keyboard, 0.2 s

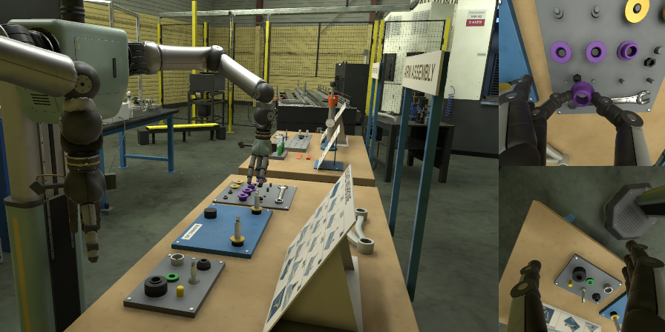R -316 349 752, -1 100 0, -45 -1 89, 126, tips 0 -75 145, 23 74 147, 0 74 147, -23 74 147. L 59 406 1472, 0 100 1, 32 -1 95, 25, tips 0 22 144, 23 -79 145, 0 -21 147, -23 -83 143. Base. Camera 499, 1 24 97, 100 -3 0

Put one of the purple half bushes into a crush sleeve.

L> a3 r17 s42 e10 x15 ring 0 3 0
